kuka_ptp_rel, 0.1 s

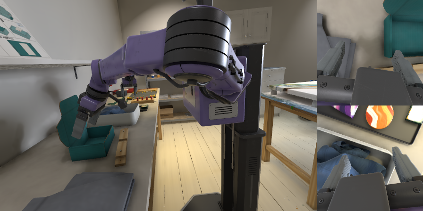R joints 153 80 34 113 -65 -112 130, 473 -466 161, 20 -33 -92, -91 -41 -5, 83. L joints 127 56 61 118 -74 -73 76, 538 187 173, 50 -12 -86, -15 -99 5, 94. Torso joints 665. Base. Camera 294 727 363, -3 -97 -25, -99 5 -9

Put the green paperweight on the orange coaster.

R: PTP_REL {A1 0.78, A2 3.56, A3 0.23, A4 -1.04, A5 0.23, A6 -4.29, A7 2.58}
R: GRIP(87.3)
